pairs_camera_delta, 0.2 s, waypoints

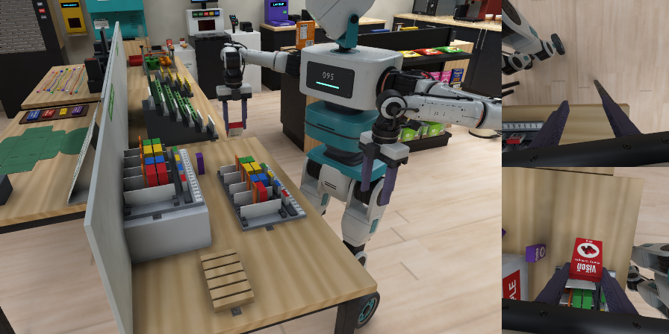R -61 -162 1380, 2 87 49, 97 -14 21, 58. L 346 74 965, 2 88 48, 43 43 -80, 67. Base. Camera 706, -3 -87 -49

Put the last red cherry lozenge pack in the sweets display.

R: position x=-2 y=+1 z=+0 rotation rx=+0.0 ry=+0.1 rz=-0.1 grip=-3 | L: position x=-2 y=+1 z=+0 rotation rx=+0.1 ry=+0.1 rz=-0.1 | base forward=-16 left=+0 turn_left=+1.5
